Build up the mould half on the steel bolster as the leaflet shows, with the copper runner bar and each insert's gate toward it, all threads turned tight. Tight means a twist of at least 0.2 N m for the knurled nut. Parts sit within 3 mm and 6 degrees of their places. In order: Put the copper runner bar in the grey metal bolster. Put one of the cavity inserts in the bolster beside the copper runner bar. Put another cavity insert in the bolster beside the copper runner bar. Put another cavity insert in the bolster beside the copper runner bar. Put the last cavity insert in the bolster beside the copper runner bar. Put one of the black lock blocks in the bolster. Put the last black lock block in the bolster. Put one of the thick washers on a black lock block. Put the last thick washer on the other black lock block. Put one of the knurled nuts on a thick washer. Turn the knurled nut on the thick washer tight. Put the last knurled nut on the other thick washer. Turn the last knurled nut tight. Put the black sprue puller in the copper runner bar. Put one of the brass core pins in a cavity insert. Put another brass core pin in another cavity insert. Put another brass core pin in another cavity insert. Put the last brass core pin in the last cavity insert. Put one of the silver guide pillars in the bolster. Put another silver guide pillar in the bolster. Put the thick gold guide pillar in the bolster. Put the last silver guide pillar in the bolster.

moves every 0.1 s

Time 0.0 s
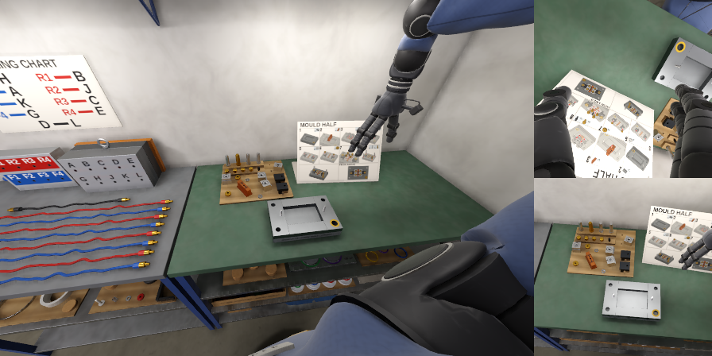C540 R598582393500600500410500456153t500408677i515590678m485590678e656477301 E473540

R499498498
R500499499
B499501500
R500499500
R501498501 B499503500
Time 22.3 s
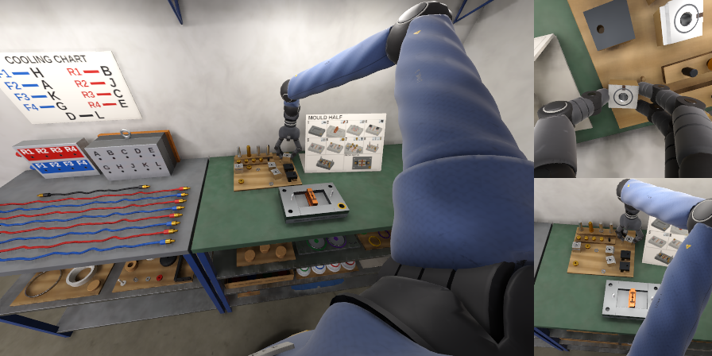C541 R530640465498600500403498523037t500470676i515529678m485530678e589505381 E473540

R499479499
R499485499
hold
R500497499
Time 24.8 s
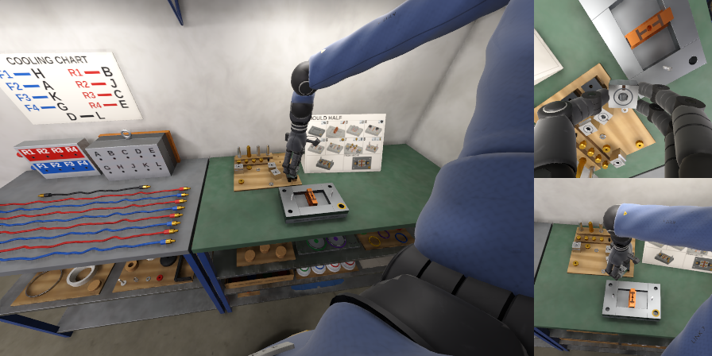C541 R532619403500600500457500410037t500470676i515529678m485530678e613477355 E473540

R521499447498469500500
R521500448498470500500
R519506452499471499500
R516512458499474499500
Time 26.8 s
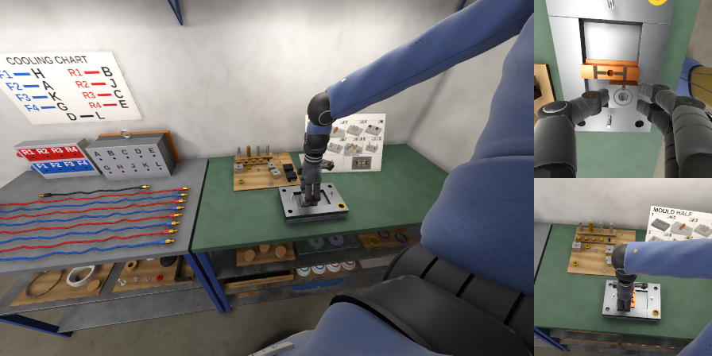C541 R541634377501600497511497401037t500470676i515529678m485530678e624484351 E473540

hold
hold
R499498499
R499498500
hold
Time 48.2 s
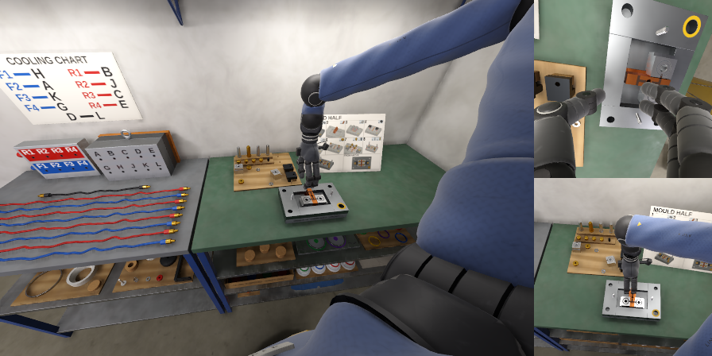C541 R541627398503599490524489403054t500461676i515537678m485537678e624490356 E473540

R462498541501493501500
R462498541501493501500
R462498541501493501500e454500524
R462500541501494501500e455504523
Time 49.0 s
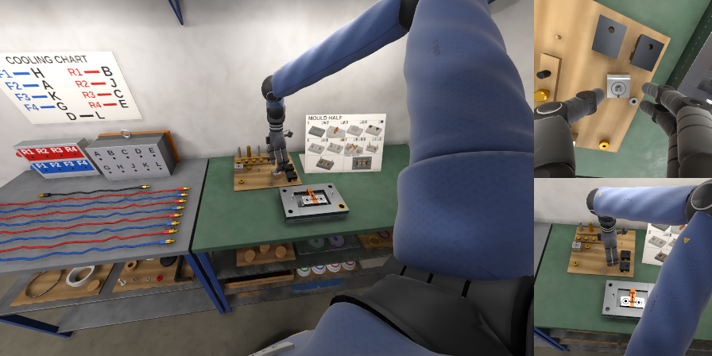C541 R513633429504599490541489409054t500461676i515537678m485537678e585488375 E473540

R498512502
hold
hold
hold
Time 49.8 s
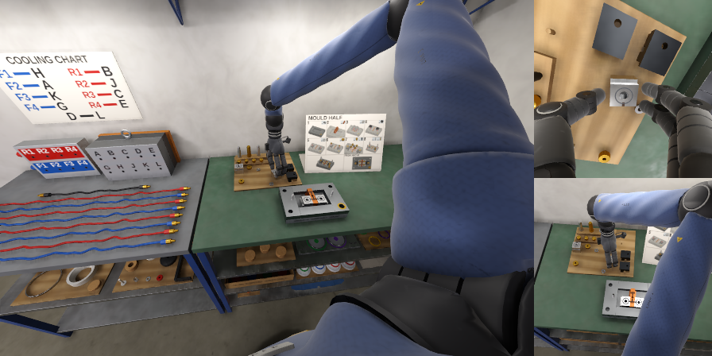C541 R513641430505599491542490410054t500461676i515537678m485537678e582493378 E473540

R500505498
hold
R500498498
Rt500503500i500496500m500496500
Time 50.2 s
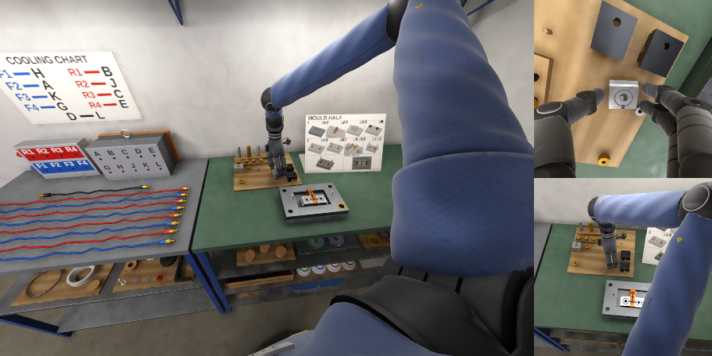C541 R513642430505599491542490410054t500461676i515537678m485537678e582494379 E473540

Rt500504500i500495500m500495500
hold
Rt500504500i500495500m500495500
Rt500504500i500495500m500496500
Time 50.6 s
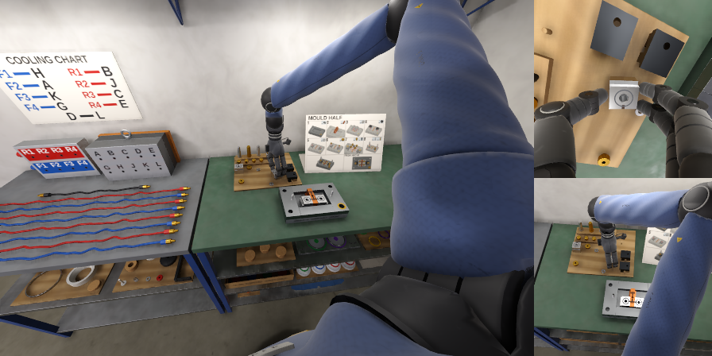C541 R513642430505599491542490410044t500466676i515532678m485532678e582494379 E473540

Rt500504500m500496500
Rt500504500i500501500m500501500
Rt500504499i500496499m500496499
Rt500515496i500487497m500488497
Rt500525491i500478494m500478494
Rt500527490i500477493m500477493
R499493499t500528489i500476492m500476492
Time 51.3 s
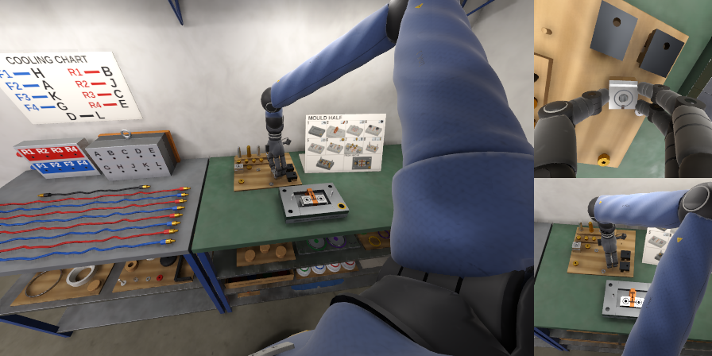C541 R513642430505599491542490410038t500470676i515530678m485530678e582494379 E473540

R499487499
R499482499m500477493
R500481498
R500484499
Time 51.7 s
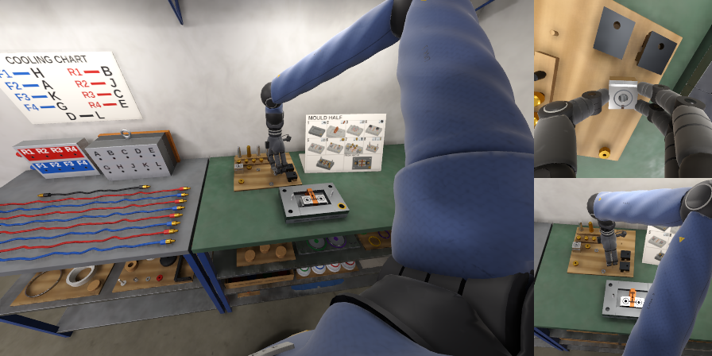C541 R513637429504600491542490410038t500470676i515530678m485529678e582491377 E473540

hold
hold
hold
hold
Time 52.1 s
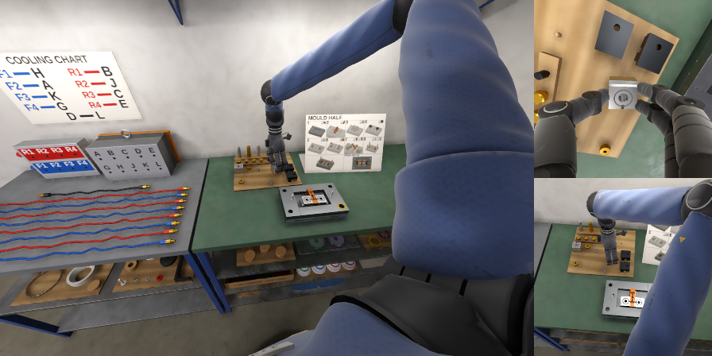C541 R513635430505599491542490410038t500470676i515530678m485529678e582490376 E473540

hold
R500497497
hold
hold
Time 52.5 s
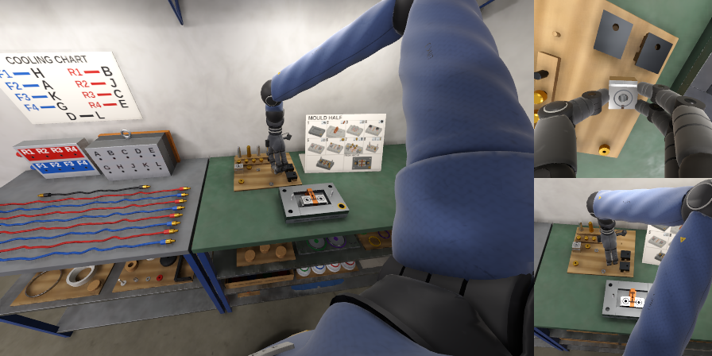C541 R513635429505599491542490410038t500470676i515530678m485529678e583490376 E473540

hold
R503487495500502500500
R509477490500503500500
R520470481501505500500e532492485
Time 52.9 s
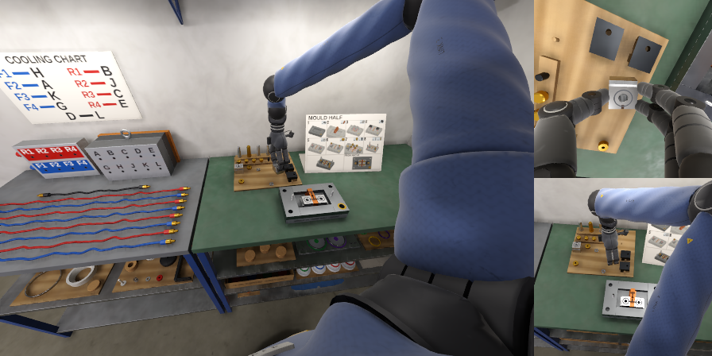C541 R516630427504600491539490409038t500470676i515529678m485529678e586488374 E473540

R531471471501507500500e544494480
R538475465500508500500
R540480463499508500500
R540484463499508500500
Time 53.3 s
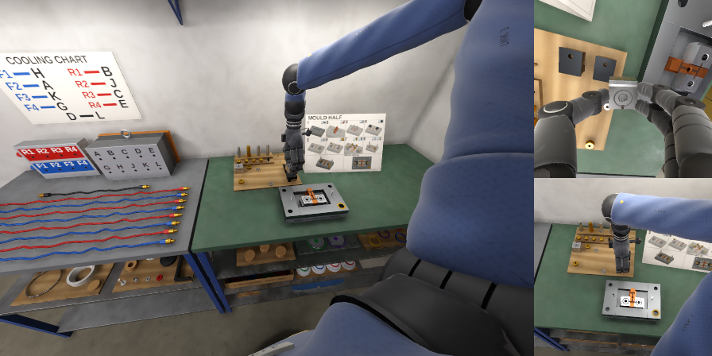C541 R531621413502600492529491405037t500470676i515530678m485529678e607485364 E473540

R542488462499508499500
R542492462499507499500
R541496462499507499500e551518474
R538504464499508499500
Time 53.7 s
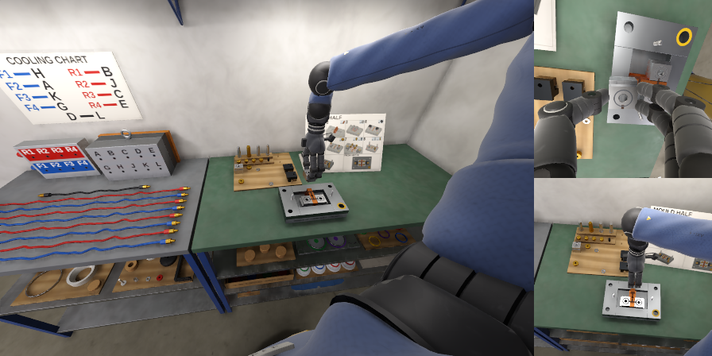C541 R549619398501600492518492402037t500470676i515529678m485529678e630489351 E473540

R534512469499507499500
R521517480499505499500
R508518491
R500511498
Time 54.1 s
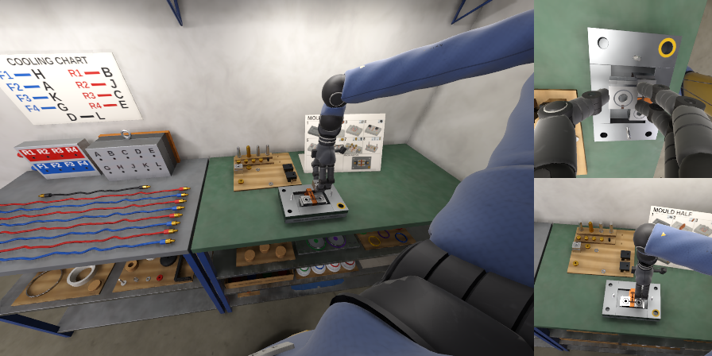C541 R556627391501600490512490401037t500470676i515529678m485529678e640498346 E473540

R499502499500500499500
hold
hold
hold
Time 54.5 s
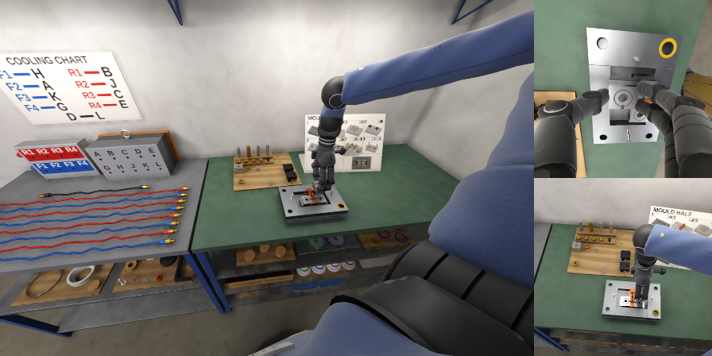C541 R556628391501600491512491401037t500470676i515529678m485529678e641498346 E473540

hold
hold
R499498500
hold
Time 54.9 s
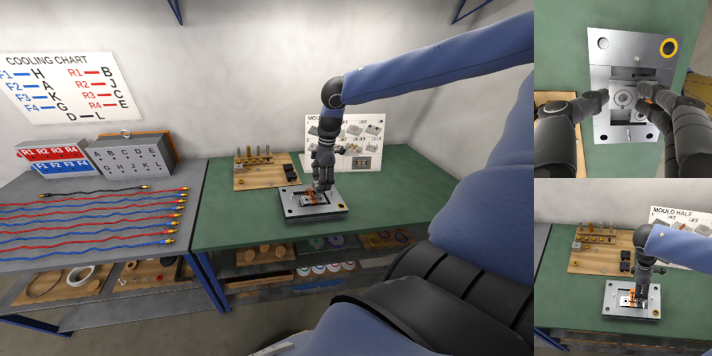C541 R556628391501600491512491401037t500470676i515529678m485529678e640498347 E473540

R499497499
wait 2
R500502498
R500506497
R500507496
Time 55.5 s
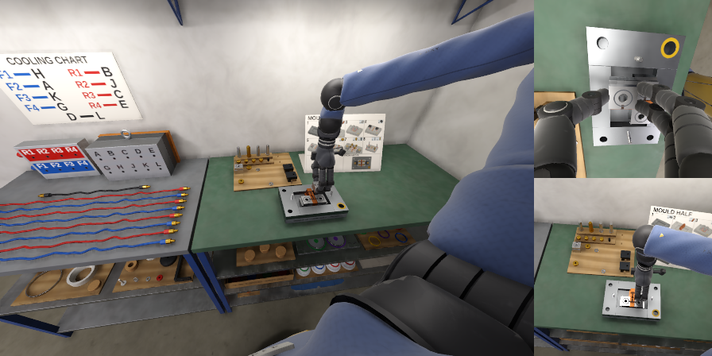C541 R556630391501600491512490401037t500470676i515529678m485529678e640498347 E473540

R498503496
R498502496
R498502497
R499503498
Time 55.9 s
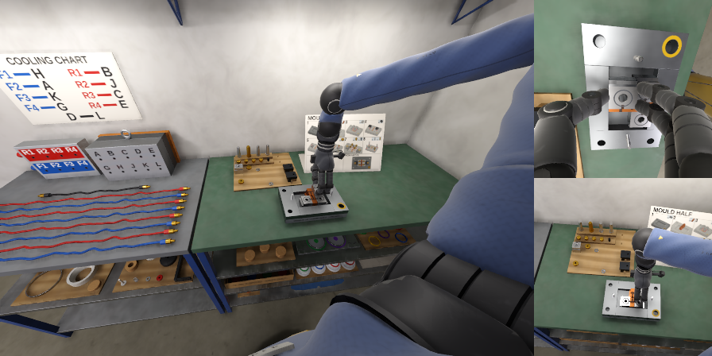C541 R556632390501600491512491401037t500470676i515529678m485529678e640499348 E473540

R500502499
R500500499
hold
R499497498
hold
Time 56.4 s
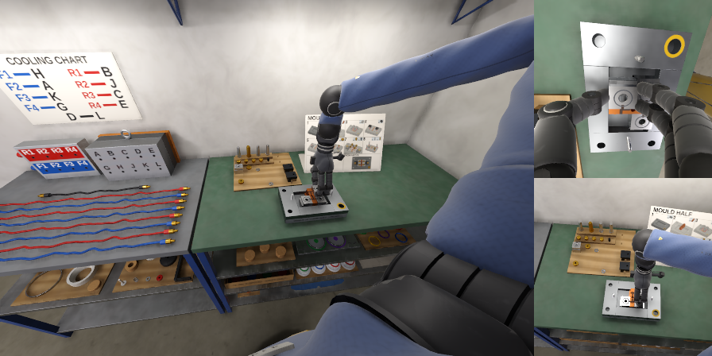C541 R556634390501600491512491401037t500470676i515529678m485529678e640500349 E473540

hold
hold
R500497498
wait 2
R500498498t500522492i500483495m500483495
Rt500507498i500494499m500494499
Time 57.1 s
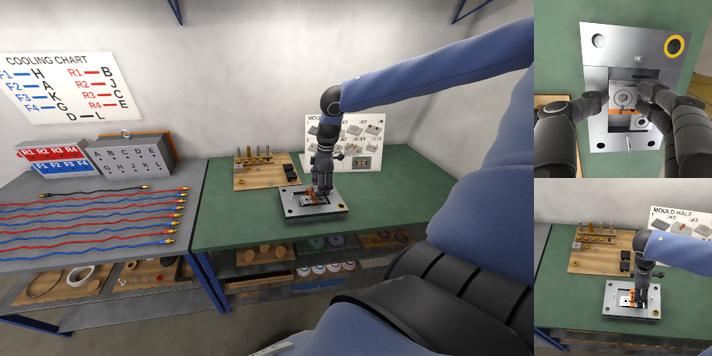C541 R556634390501600491512491401038t500469676i515530678m485529678e640500348 E473540

R499498498t500499500i500501500m500501500
Rt500498500i500502500m500502500
Rt500498500i500504500m500504500
Rt500496500i500506500m500506500
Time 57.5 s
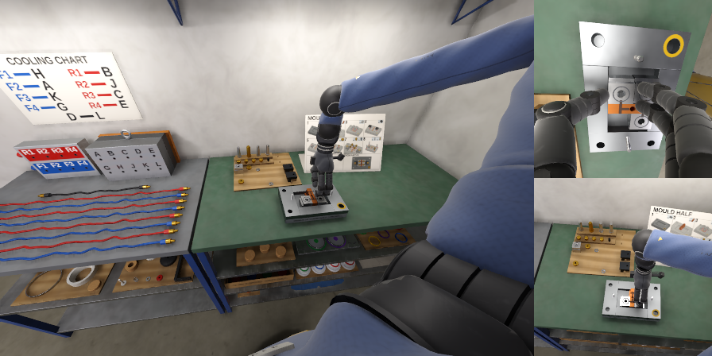C541 R556634390501600491512491401043t500467676i515532678m485532678e640500349 E473540

hold
R500499499t500496500
hold
hold
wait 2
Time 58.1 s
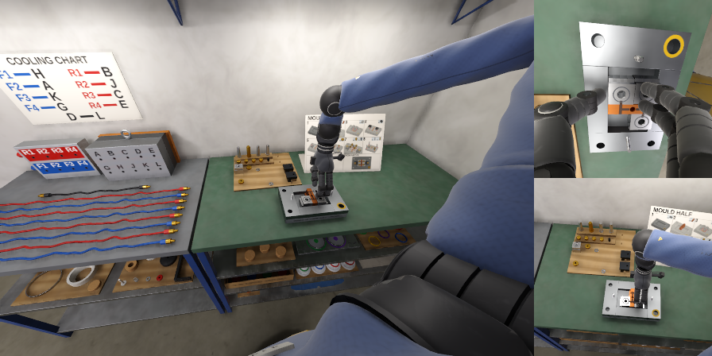C541 R556634390501600491512491401052t500462676i515536678m485536678e640500349 E473540

R499489499
R498480499
R492478502501496500500
R484482507501492500500t500499500i500501500m500501500
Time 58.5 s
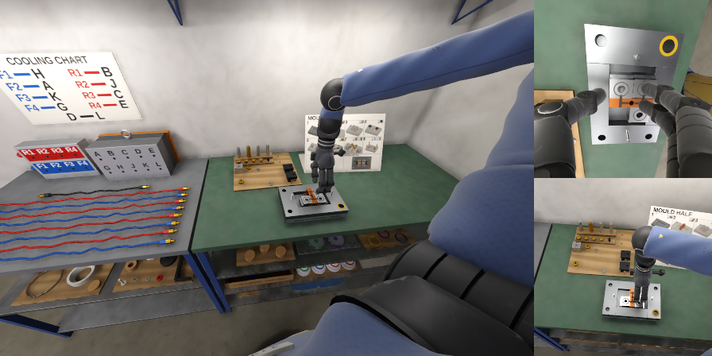C541 R555628390501600491514491401052t500462676i515536678m485536678e639497347 E473540

R474488514500488500500
R466493518500484500500
R461496520501482501500m500501500e460487523
R461497520501482501500e461490522
